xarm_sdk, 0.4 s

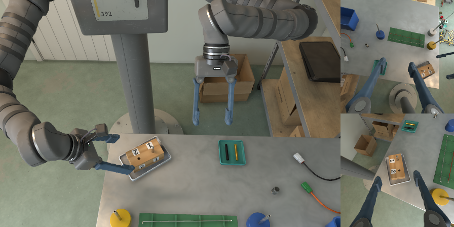R 546 -6 114, -25 55 -80, 91 42 0, 98. L 511 255 231, 56 -2 -83, -5 -100 0, 70. Camera 886 121 819, -56 3 -83, 6 100 0
right.set_servo_cartesian([545.7, -5.7, 114.5, -179.9, -37.3, 114.6])
right.set_gripper_position(672)
left.set_servo_cartesian([511.0, 254.8, 230.6, -179.8, -33.8, -2.7])
left.set_gripper_position(483)

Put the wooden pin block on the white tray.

right.set_servo_cartesian([555.1, -27.2, 155.1, -179.6, -37.4, 114.5])
